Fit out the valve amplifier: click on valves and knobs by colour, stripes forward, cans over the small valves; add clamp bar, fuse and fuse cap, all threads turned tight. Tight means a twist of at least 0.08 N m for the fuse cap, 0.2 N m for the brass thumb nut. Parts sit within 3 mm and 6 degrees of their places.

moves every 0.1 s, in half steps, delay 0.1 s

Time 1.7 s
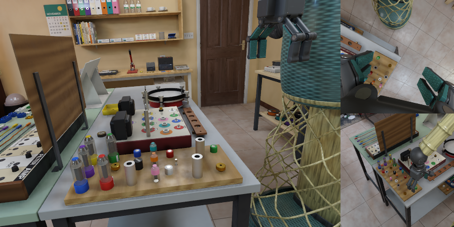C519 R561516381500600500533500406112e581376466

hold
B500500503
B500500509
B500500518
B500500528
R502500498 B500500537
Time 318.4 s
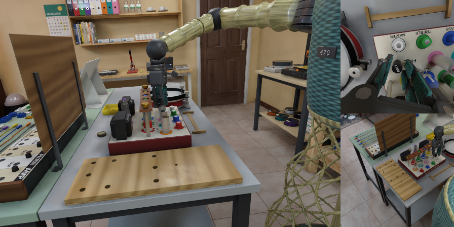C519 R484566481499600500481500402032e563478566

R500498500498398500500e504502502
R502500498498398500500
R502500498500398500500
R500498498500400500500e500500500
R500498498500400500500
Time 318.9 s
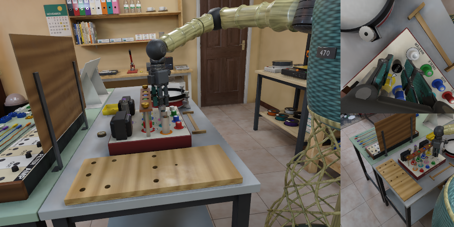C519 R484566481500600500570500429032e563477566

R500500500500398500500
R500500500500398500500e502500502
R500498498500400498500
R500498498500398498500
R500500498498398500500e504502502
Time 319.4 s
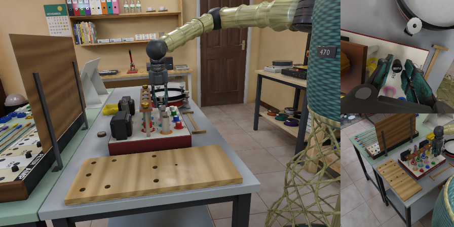C519 R484566481500600500599500516032e563477566

R502500500498398500500
R502498500500402500500
R500498498500430500500e502500502
R500500498500470500500
R500500500
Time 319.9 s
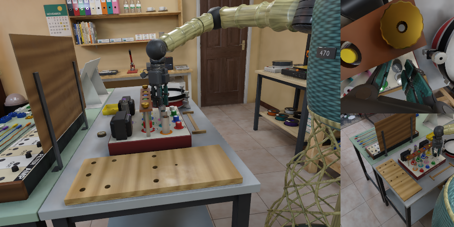C519 R484566481500600500551500586032e563477566

R500498500500500500485
hold
hold
hold
R500500498500502500500
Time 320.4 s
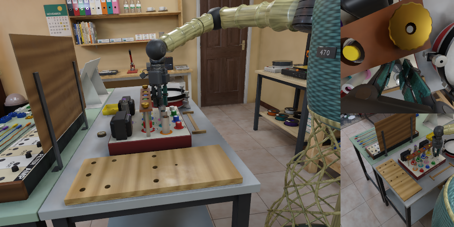C519 R484566481500600500548500587021e563477566

R500500498500532500495
R500500498500572500500
R500500498502596500500e502504502
R502500498502602500500
R502500500502602500500
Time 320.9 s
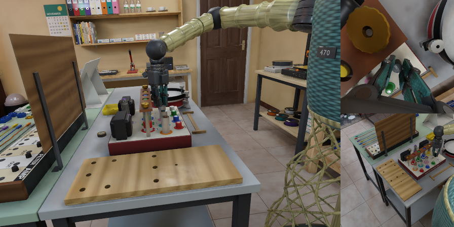C519 R484566481500600500582500557021e563477566

R502500498502602500500e502502502
R500500498502602500500
R500498498502604500500
R500498498502602500500e498502500
R502498498502602500500
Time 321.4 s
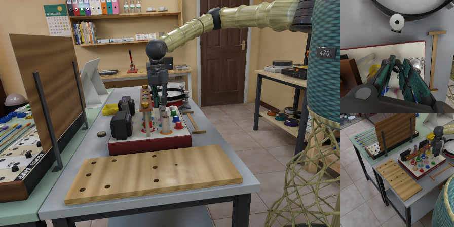C519 R484566481500600500593500464021e563477566

R502498500502604502500
R502498498502602500500e500502500
R500498498502594500500
R500498498500558500500
hold
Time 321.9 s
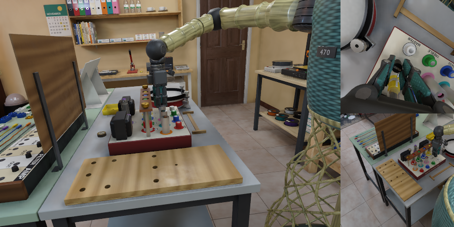C519 R484566481500600500527500404022e563478566

hold
hold
hold
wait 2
R502498498500534500500
R502498498500562500500e504504502
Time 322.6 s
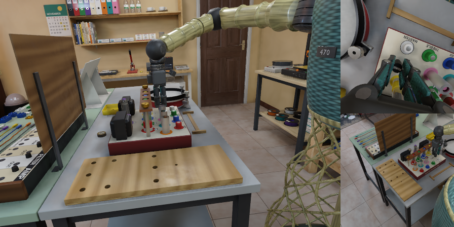C519 R484566481500600500516500401021e563478566

R502498498500546500500
R500500498500518500500
hold
hold
hold
hold
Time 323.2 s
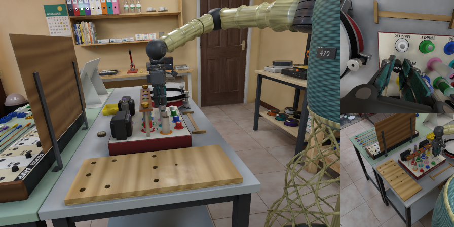C519 R484566481500600500489500401021e563478566

hold
R500500498500500500511
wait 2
R502498500
R502498500
R500498500500498500500
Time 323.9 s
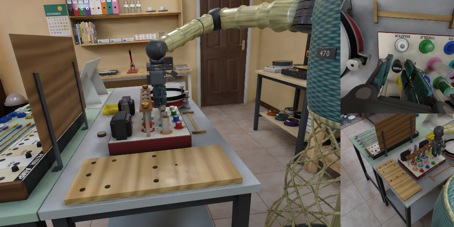C519 R484566481500600500489500401033e563478566

R500500498
hold
hold
hold
R500480498
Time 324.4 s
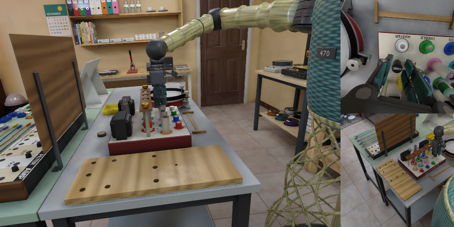C519 R484566481500600500490500401033e563478566

R500460498
R500444498
R500434500
R500420498e511482505
R500408498e511482505
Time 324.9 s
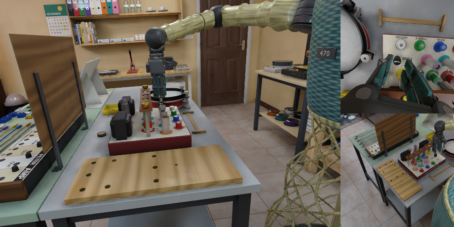C519 R484553481500600500490500401033e565475567

R500400498e510476503
R504402500500500500513e512478503
R515404508e521484509
R530410518500500498529
R545430529
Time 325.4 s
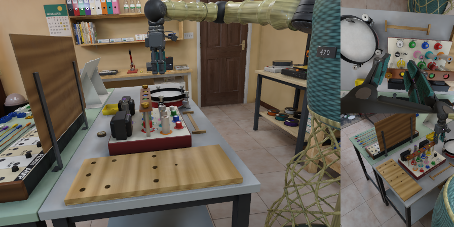C519 R486527482499600500490499401049e569470569

R554448535500500498518
R549468530
R536484522
R519496510
hold
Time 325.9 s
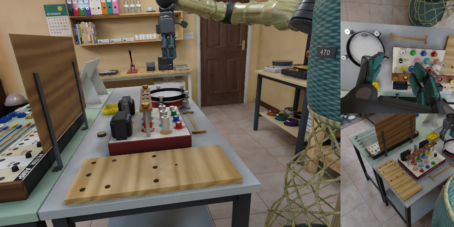C519 R498516490500600499490499401075e582471575

hold
hold
hold
hold
hold
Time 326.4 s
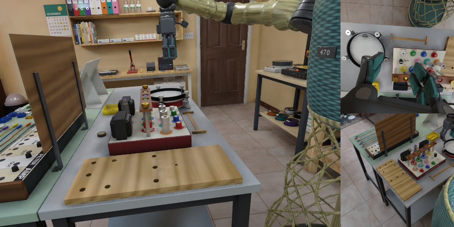C519 R498516490500600500490500401075e583471575

hold
hold
hold
hold
hold
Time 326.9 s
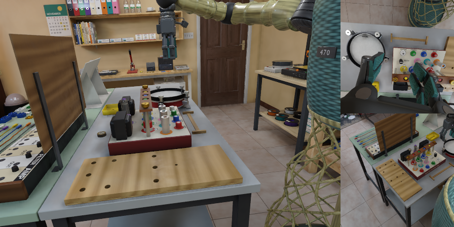C519 R498516490500600500490500401075e583471575

done
